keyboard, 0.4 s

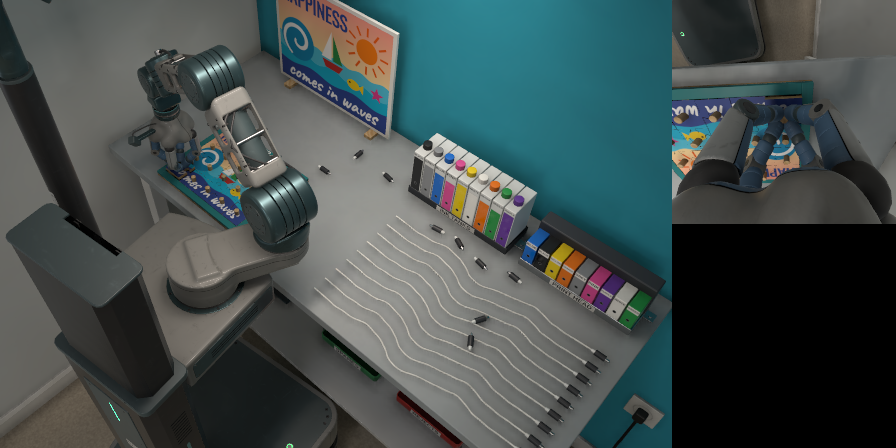R -378 1227 1197, 0 100 0, 2 0 100, 7, tips 0 -13 157, 14 0 157, 0 13 157, -12 0 157. Base. Camera 1270, 0 77 63, 100 -1 0

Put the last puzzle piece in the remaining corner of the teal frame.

> f9 s1 x7
